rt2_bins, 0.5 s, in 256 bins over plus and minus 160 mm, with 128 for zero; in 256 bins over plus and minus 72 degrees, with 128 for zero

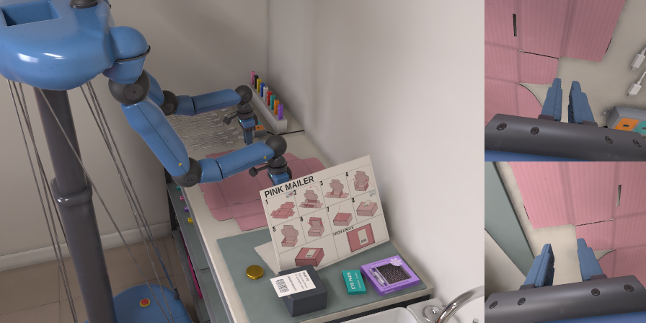R 559 -232 71, 8 -1 -100, 13 99 1, 37. L 632 175 73, 8 -1 -100, 14 99 0, 15. Base. Camera -220 -1601 1238, 35 76 -54, 90 -43 -2

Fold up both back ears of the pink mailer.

0 137 128 112 127 128 127 254 129 126 112 128 128 128 255 128 128 128
